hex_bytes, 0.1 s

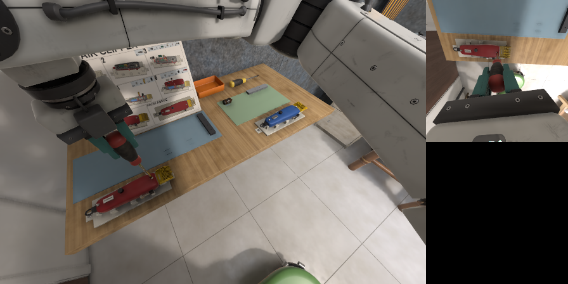R -183 239 163, -1 100 0, 73 0 68, 29. Base. Head -28 54. Camera 1304, 0 81 58, 100 0 0

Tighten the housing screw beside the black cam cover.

7FD8128017FA802AB0CBD800800800800800
